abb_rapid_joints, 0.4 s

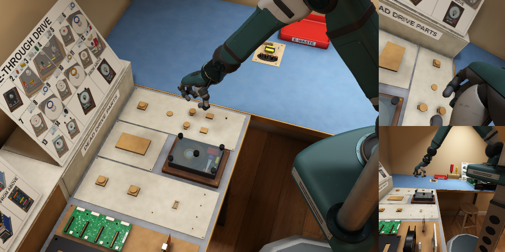R joints -36 38 113 0 10, 477 323 150, -17 1 -99, 88 46 -15, 21, tips 16 21 106, 17 72 108, 6 44 74. Torso joints 740. Base. Camera -340 606 1145, 59 -19 -79, -31 -95 0
MoveAbsJ [-35.5,38.0,113.3,-0.2,10.0], vmax, fine, tool0;
g_MoveTo 21.4;
Set_thumb [16.4,21.4,106.3];
Set_index [16.8,71.9,107.9];
Set_middle [6.4,43.8,74.1];
Set_torso [740.4];
Set_base [0.0,0.0,0.0];

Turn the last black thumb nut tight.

Stop;
